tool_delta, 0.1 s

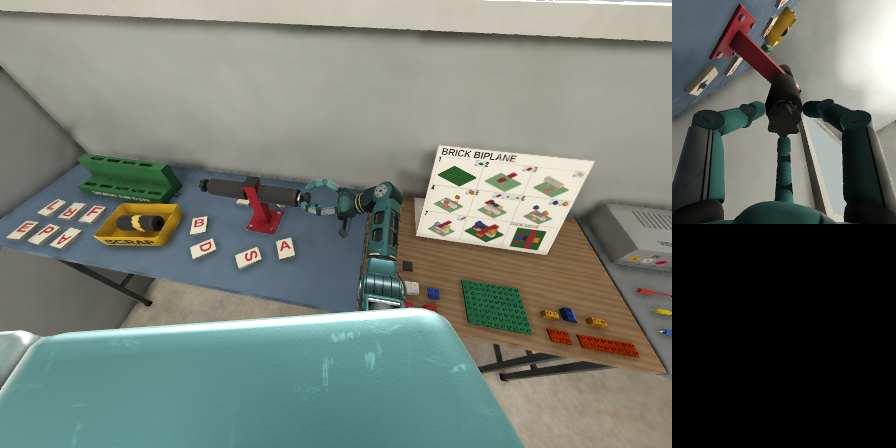R -84 506 493, -98 0 18, -5 -97 -23, 51, tips 0 -34 152, 29 17 152, -29 17 152. Base. Head 86 52. Camera 653, 0 79 62, 100 0 0

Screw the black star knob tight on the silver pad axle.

R500500500499500439500t500500500i501500500m500501500 B500500500 E500500
